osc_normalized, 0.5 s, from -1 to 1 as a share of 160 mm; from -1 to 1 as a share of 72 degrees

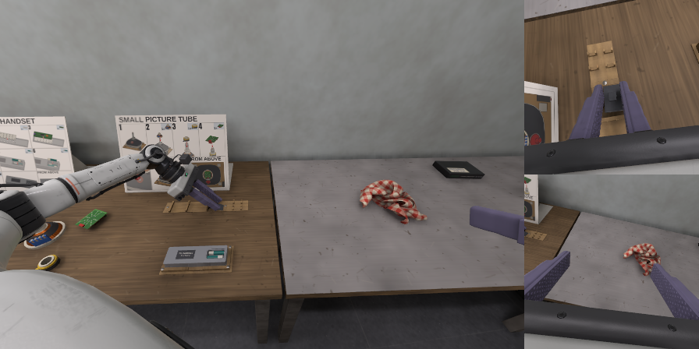R 426 -186 370, 70 46 -54, 56 -83 1, 128. L 493 401 30, 28 -56 -78, -89 -45 0, 26. Base. Head 27 39. Camera 146 39 547, 69 35 -63, 45 -89 0

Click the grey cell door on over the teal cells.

[0.000, 0.000, 0.000, 0.000, 0.000, 0.000, -1.00, 0.000, 0.000, -0.003, 0.000, 0.000, 0.000, 0.90, 0.000, 0.000, 0.000, 0.000, 0.000]
